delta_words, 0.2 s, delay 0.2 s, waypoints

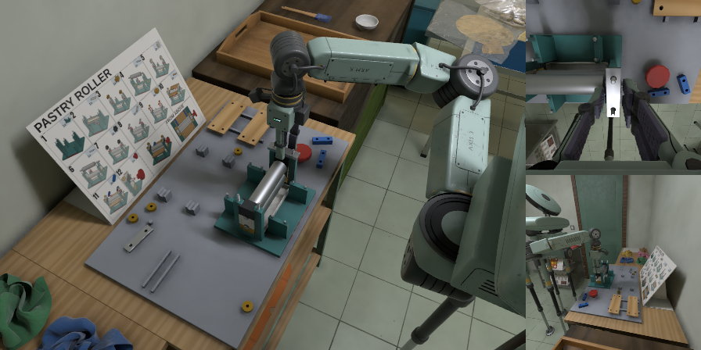R 49 684 641, 0 100 0, 47 0 88, 27. Camera 845, 0 77 63, 100 0 0

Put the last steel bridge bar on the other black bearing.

R left 1 up 22 near 1 tipaway 0 close 1
